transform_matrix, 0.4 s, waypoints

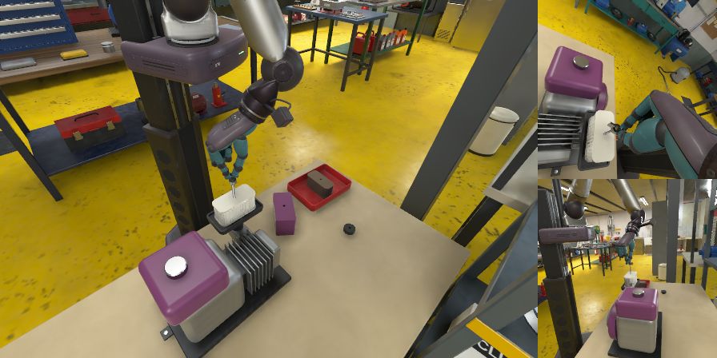R 326 -262 303, 0 0 -100, -76 -65 0, 0, tips 15 37 125, 16 52 126, 7 44 67, -10 42 59, -21 40 54. Base. Camera 589 -617 674, -32 67 -67, 90 44 1
matrix: 0.650 -0.760 0.004 0.326 -0.760 -0.650 -0.002 -0.262 0.004 -0.002 -1.000 0.303; gripper: 0.000; thumb: 0.015 0.037 0.125; index: 0.016 0.052 0.126; middle: 0.007 0.044 0.067; ring: -0.010 0.042 0.059; little: -0.021 0.040 0.054
base: 0.000 0.000 0.000

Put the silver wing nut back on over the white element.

matrix: 0.651 -0.758 -0.048 0.327 -0.759 -0.646 -0.085 -0.262 0.034 0.092 -0.995 0.299; thumb: 0.016 0.042 0.123; index: 0.017 0.048 0.125; ring: -0.010 0.041 0.060
